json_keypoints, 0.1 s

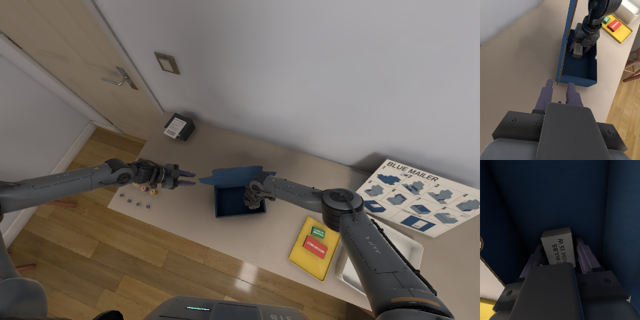R 361 -45 887, -1 0 -100, 98 18 0, 62. L 400 236 1077, 11 -72 -68, -98 -19 4, 29. Base. Head 5 69. Camera 216 5 1841, 36 3 -93, 9 -100 0
{"right": {"points": [361.4, -45.1, 1006.8, 320.7, -52.4, 887.1, 400.9, -37.5, 886.6]}, "left": {"points": [386.8, 322.3, 1159.0, 376.0, 231.0, 1078.0, 424.1, 240.2, 1076.1]}, "base": [0.0, 0.0, 0.000], "head": [0.089, 1.199]}

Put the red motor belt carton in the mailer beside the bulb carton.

{"right": {"points": [361.2, -45.7, 1017.9, 320.7, -53.0, 898.0, 400.9, -38.1, 897.8]}, "left": {"points": [387.0, 322.2, 1159.0, 376.2, 231.0, 1078.0, 424.3, 240.2, 1076.1]}, "head": [0.092, 1.199]}
